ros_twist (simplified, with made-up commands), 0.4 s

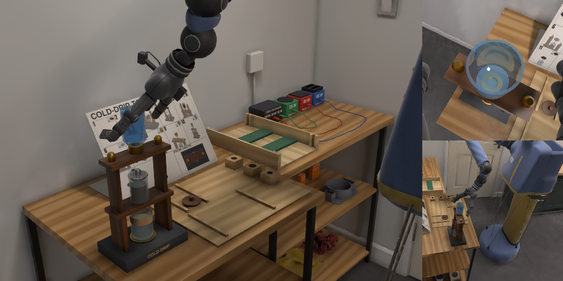R 720 267 1138, 61 22 -77, 34 -94 0, 152, tips 0 -91 177, 15 90 178, -15 90 178. Camera -163 981 1560, 62 -68 -39, -75 -66 -2

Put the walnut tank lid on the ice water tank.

twist: {linear: {x: -0.002, y: -0.002, z: 0.046}, angular: {x: 0.00, y: 0.00, z: 0.00}}
gripper: {position: 0.136}
thumb: {thumb_x: 0.000, thumb_y: 0.029, thumb_z: 0.001}
index: {index_x: 0.000, index_y: -0.031, index_z: 0.001}
middle: {middle_x: 0.000, middle_y: -0.033, middle_z: 0.001}
